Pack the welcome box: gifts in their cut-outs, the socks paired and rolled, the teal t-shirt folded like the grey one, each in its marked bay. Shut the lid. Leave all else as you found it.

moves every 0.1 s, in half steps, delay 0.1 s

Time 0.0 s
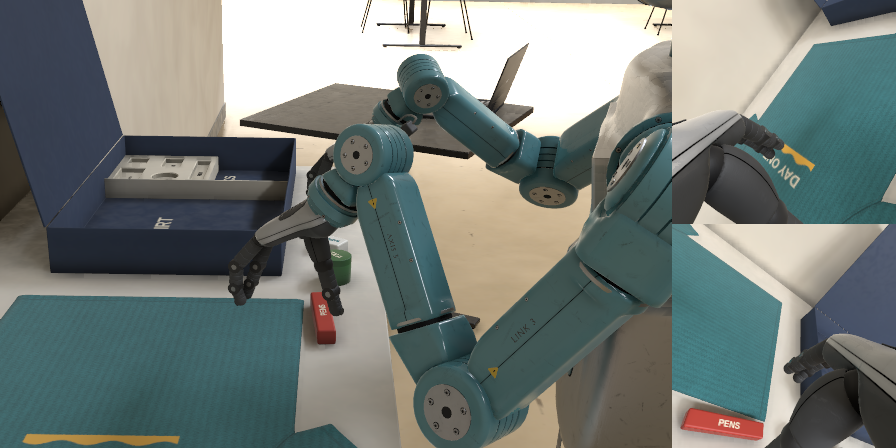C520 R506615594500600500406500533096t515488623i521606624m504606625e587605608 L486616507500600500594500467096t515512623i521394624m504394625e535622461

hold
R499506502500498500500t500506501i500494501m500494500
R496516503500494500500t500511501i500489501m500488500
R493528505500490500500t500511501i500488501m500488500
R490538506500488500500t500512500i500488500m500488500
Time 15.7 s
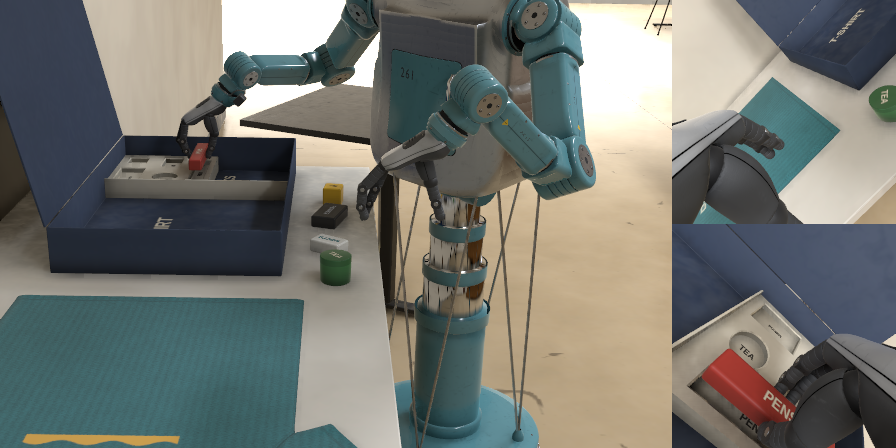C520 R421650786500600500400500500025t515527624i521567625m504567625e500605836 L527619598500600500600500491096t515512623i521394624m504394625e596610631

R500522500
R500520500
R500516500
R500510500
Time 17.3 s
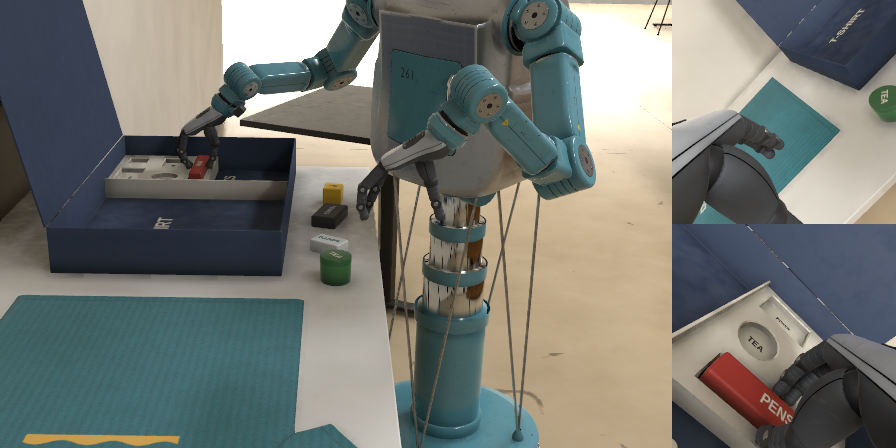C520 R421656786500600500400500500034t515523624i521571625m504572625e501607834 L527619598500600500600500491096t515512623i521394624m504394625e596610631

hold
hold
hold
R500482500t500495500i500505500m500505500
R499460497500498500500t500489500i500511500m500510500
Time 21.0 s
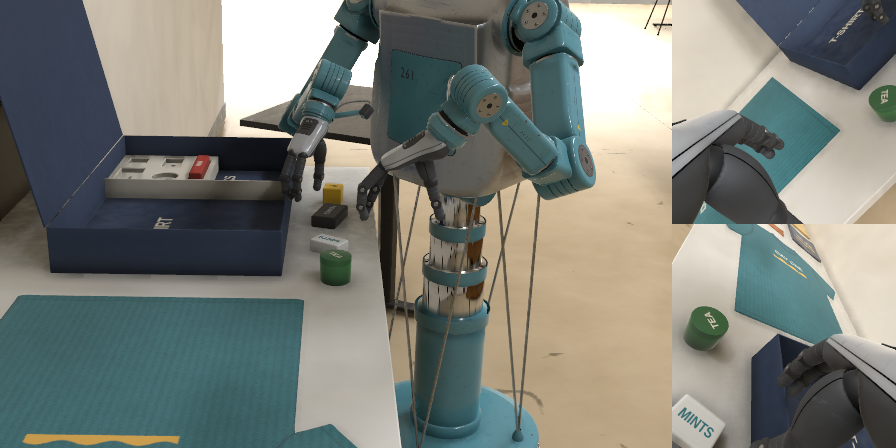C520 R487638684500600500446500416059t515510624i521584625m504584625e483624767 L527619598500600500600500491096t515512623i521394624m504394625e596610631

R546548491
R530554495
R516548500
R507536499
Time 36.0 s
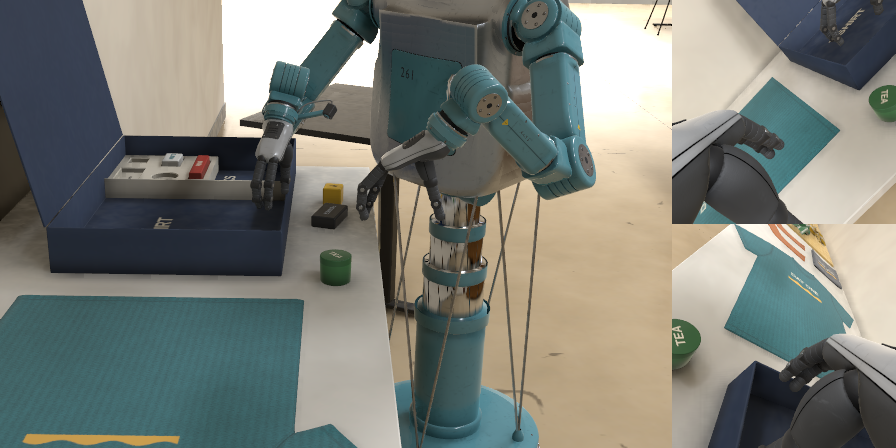C520 R475637667500600500465500406076t515501624i522592625m504592626e475616759 L527619598500600500600500491096t515512623i521394624m504394625e596610631

R573504439500492500500
R574506442500494500500
R570512445497494501500
R563522450497494501500e523490460
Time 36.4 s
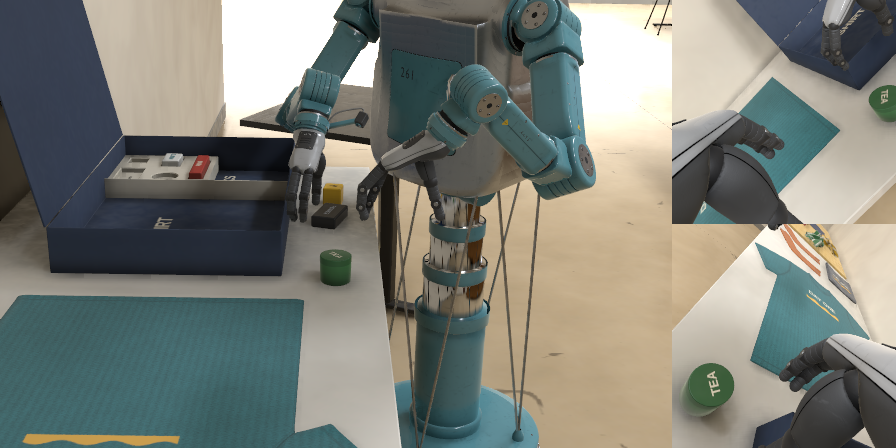C520 R490638655500600501470501405076t515501624i522592625m504592626e483616746 L527619598500600500600500491096t515512623i521394624m504394625e596610631

R550532461e508486472
R537536474500498500500e501488482
R522536485e495492493
R513532493e496498500
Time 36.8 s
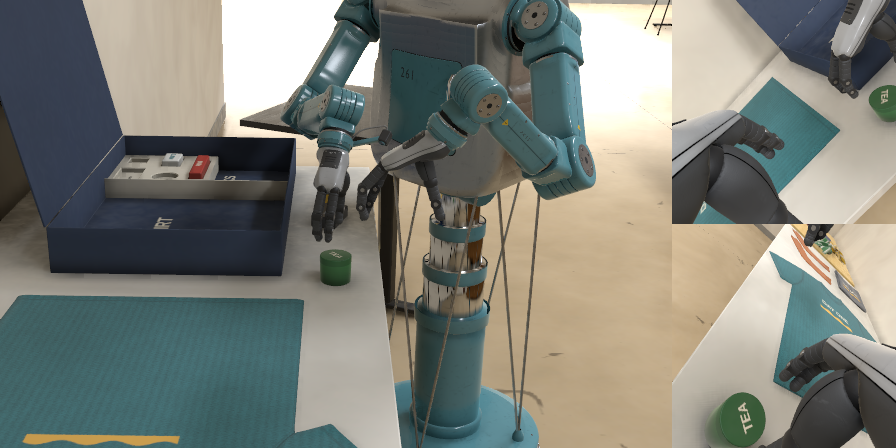C520 R500645647499600500473500404076t515501624i522592625m504592626e486613739 L527619598500600500600500491096t515512623i521394624m504394625e596610631

R504520497
hold
hold
hold
R500508500
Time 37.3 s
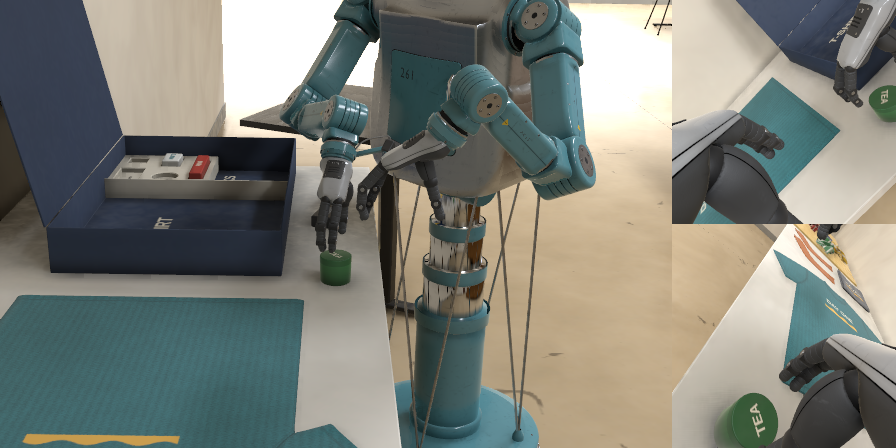C520 R501648646500600500473500404076t515501624i522592625m504592626e486613738 L527619598500600500600500491096t515512623i521394624m504394625e596610630

R500520500
R502532501
R502538501
R502540501
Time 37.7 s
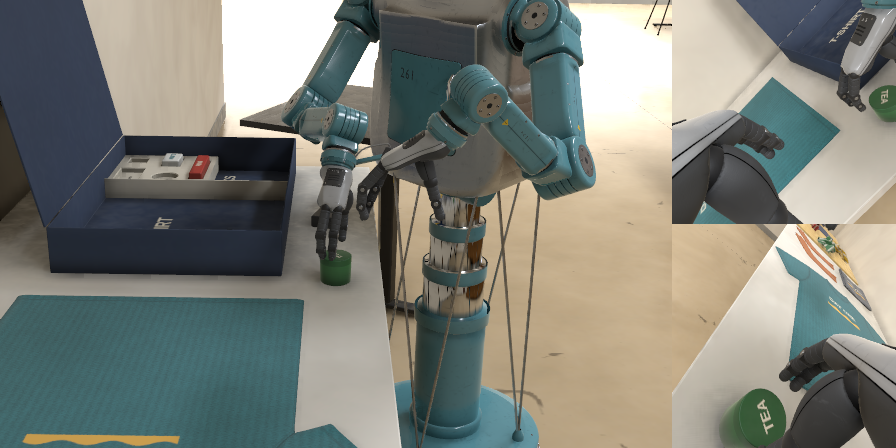C520 R501652646499600500473500404076t515501624i522592625m504592626e487614739 L527619598500600500600500491096t515512623i521394624m504394625e596610630

R501534498
R500524500
R500518500
R500510500
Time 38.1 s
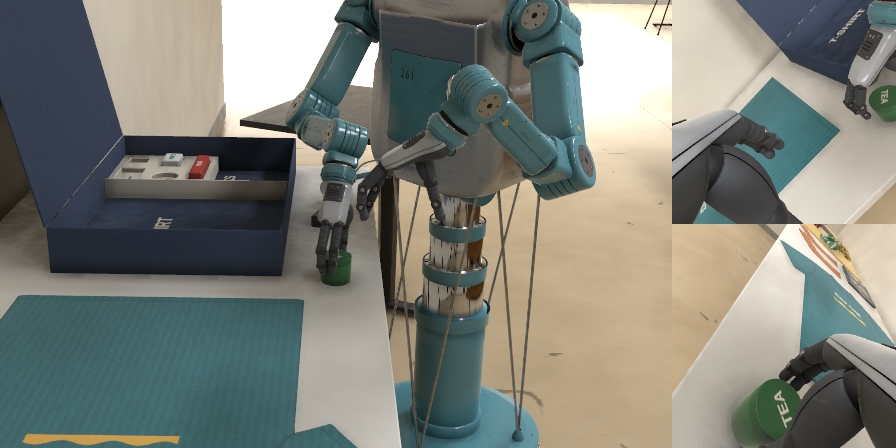C520 R502659647500600500473500404076t515501624i522592625m504592626e488616740 L527619598500600500600500491096t515512623i521394624m504394625e596610630

hold
hold
Rt500505500i499495500m500495500
Rt500511500i499489500m500489500
Rt500512500i500488500m500488500
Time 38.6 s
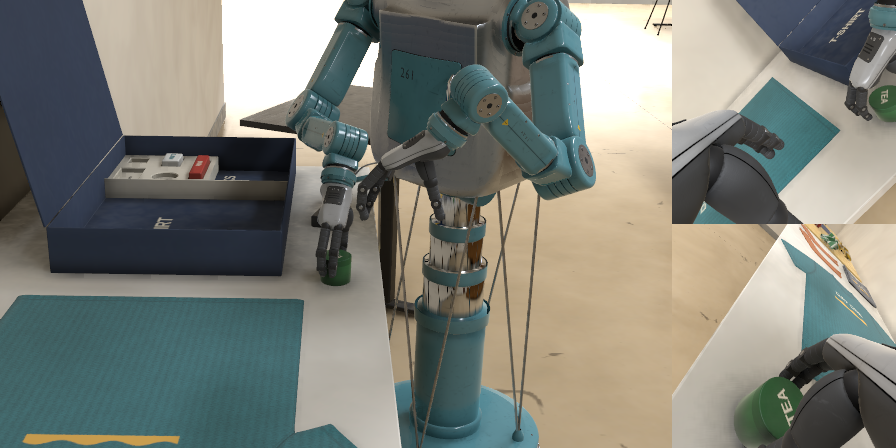C520 R502660646500600500473500404071t515503624i521590625m504589626e489616740 L527619598500600500600500491096t515512623i521394624m504394625e596610630

Rt500511500i500488500m500488500
Rt500510500i500489500m500489500
Rt500499500i500499500m500500499
Rt501505500i500499500m500500499
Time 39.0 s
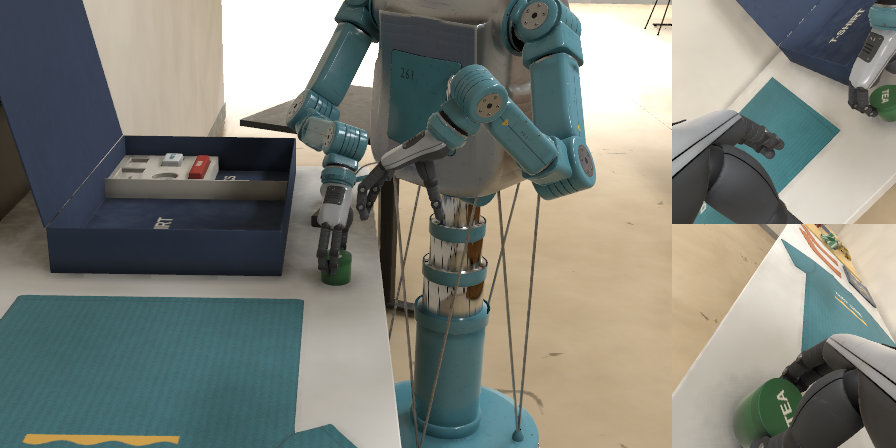C520 R502660646500600500473500404052t515511625i521579626m504578626e489616740 L527619598500600500600500491096t515512623i521394624m504394625e596610630

Rt501511499i500496499m500499499
Rt501514498i500493499m500497499
Rm500496499
Rt500514498i499490499m500493499
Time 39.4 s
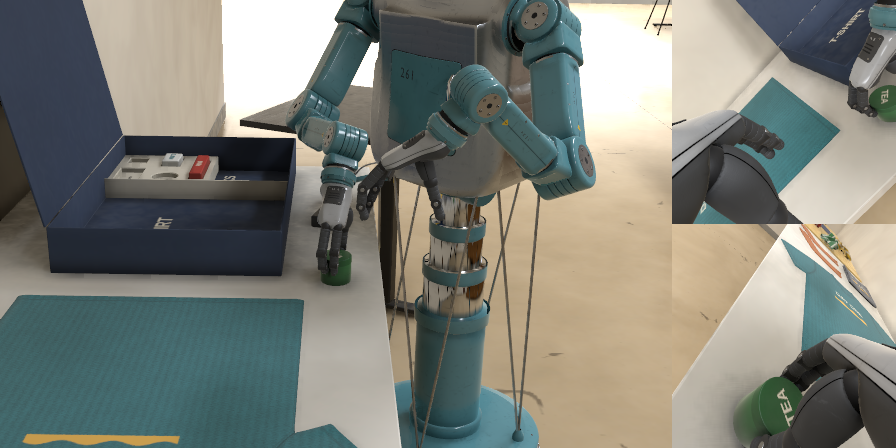C520 R502660646500600500473500404051t515513624i521580626m504579625e489616740 L527619598500600500600500491096t515512623i521394624m504394625e596610631

hold
hold
R500480500
R500456500
R496432503
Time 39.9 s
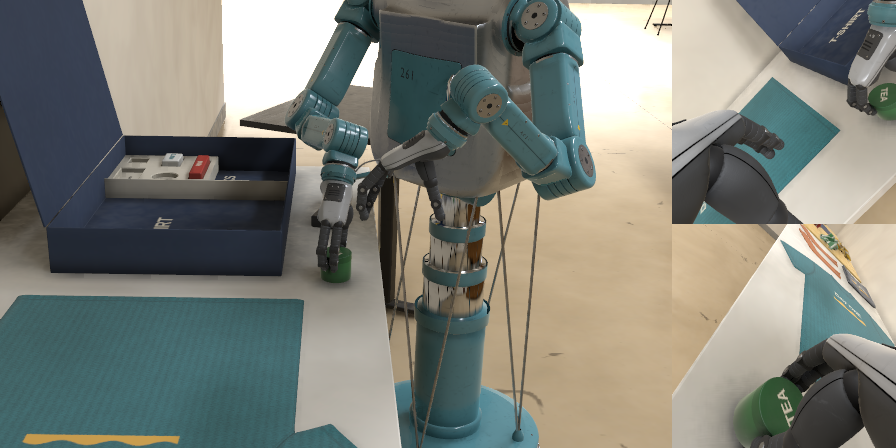C520 R502657646500600500473500404051t515513624i521579626m503578625e488616740 L527619598500600500600500491096t515512623i521394624m504394625e596610630

R492416507
R483410516
R475418525e463476505
R462436537501502498500
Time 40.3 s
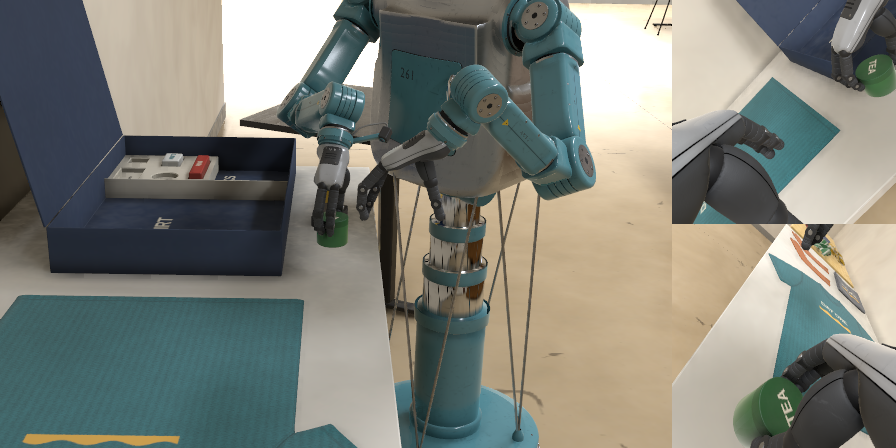C520 R500642648500600500473500404051t515513624i521579626m503578625e484612739 L527619598500600500600500491096t515512623i521394624m504394625e596610630

R453452545501506498500
R441474555500508500500
R434490560500510500500
R429500564500510500500
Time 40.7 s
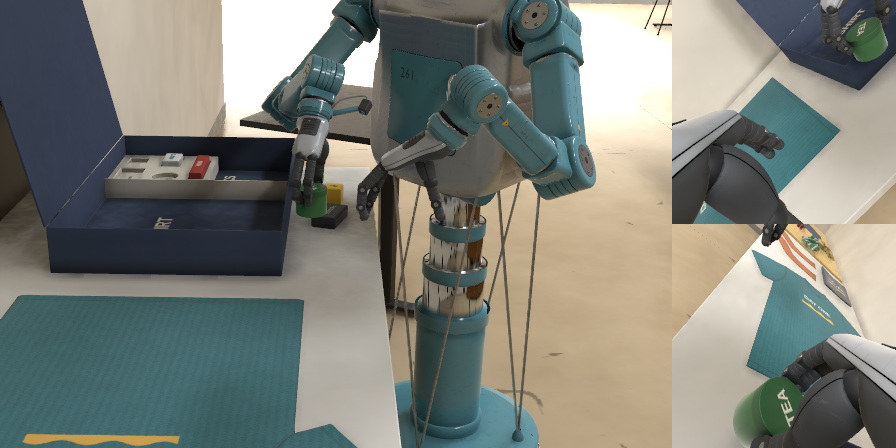C520 R488632659500600500469500405051t515513624i521579626m503578625e476610746 L527619598500600500600500491096t515512623i521394624m504394625e596610631

R429500564500512500500
R429500564502512501500
R429500564502512501500
R429502564501512498500
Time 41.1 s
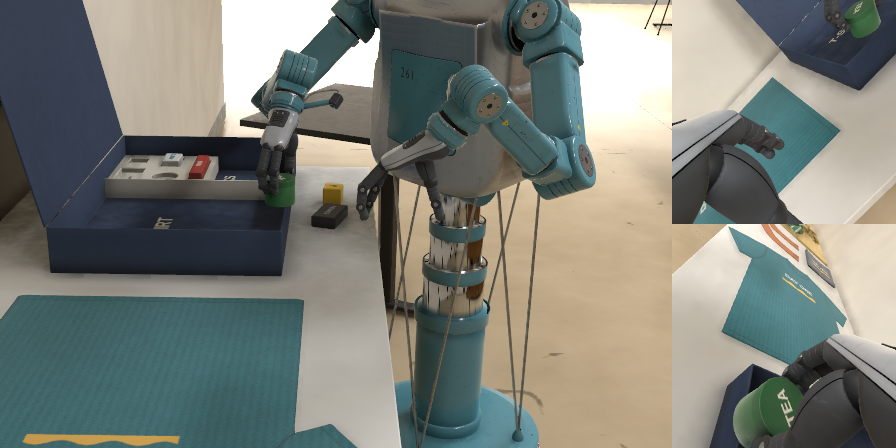C520 R473631673500600500461499408051t515513624i521579626m503578625e469611760 L527619598500600500600500491096t515512623i521394624m504394625e596610631

R429502564501512498500e474488570
R430500567500512500500
R434500569502512501500
R437500571502514501500
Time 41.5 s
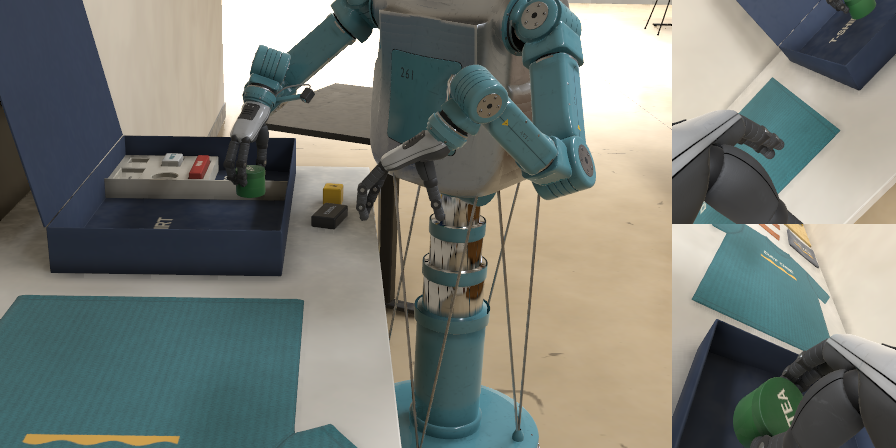C520 R460632685500600500453500411051t515513624i521579626m503578625e464609775 L527619598500600500600500491096t515512623i521394624m504394625e596610631

R438500573502514501500
R440500574500514500500
R439500576500516500500
R441500577500516500500
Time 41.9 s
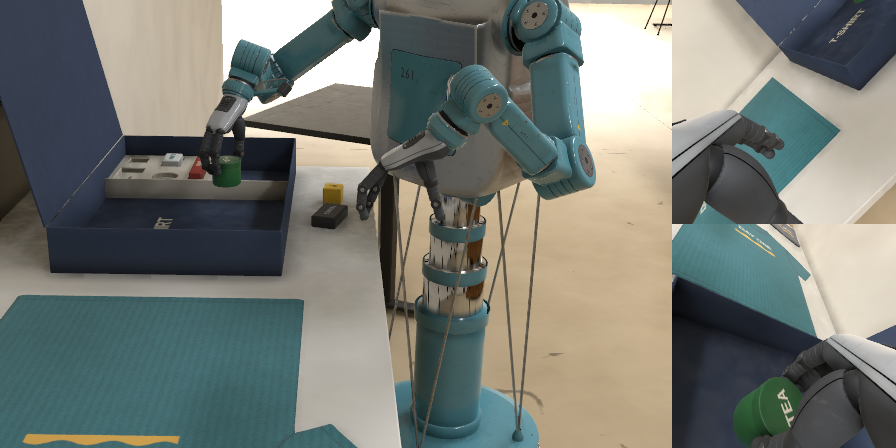C520 R445632703500600500444500417051t515513624i521579626m503578625e462606791 L527619598500600500600500491096t515512623i521394624m504394625e596610631

R441500575500516500500
R441500575502516501500
R441500575502516501500t499513499m501495499
R441500575500514500500
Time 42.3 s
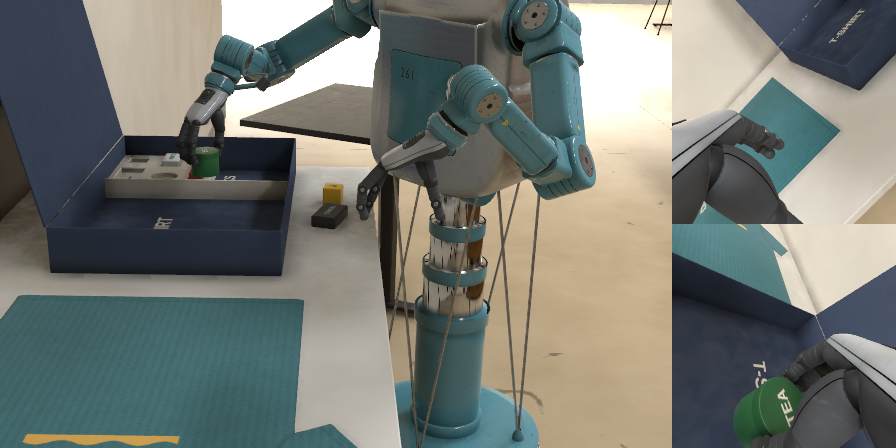C520 R432632719500600500434500425051t515513624i521579626m503578625e463600806 L527619598500600500600500491096t515512623i521394624m504394625e596610631

R441500577500514500500
R441500577500516500500
R444502579500516500500e508450552
R448502581502516501500t501515499i500491499e509446550
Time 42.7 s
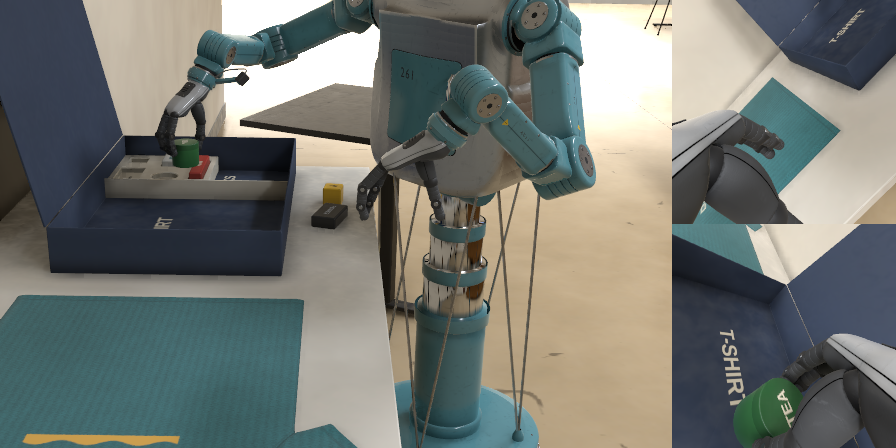C520 R421632734500600500427500431051t513512624i521578626m504578625e465592818 L527619598500600500600500491096t515512623i521394624m504394625e596610631

R451504583502518501500e511444547
R455506585500520500500
R457508584500518500500
R461514581500516500500t502514498
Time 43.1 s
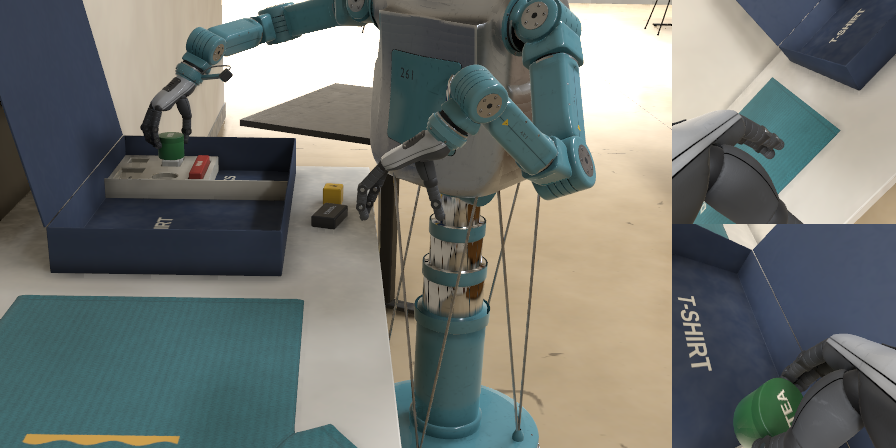C520 R409633754500600500418500443051t513513625i521578626m504578625e467580828 L527619598500600500600500491096t515512623i521394624m504394625e596610631

R467522575500514500500
R477534560500510500500
R486540547502506501500
R495540531
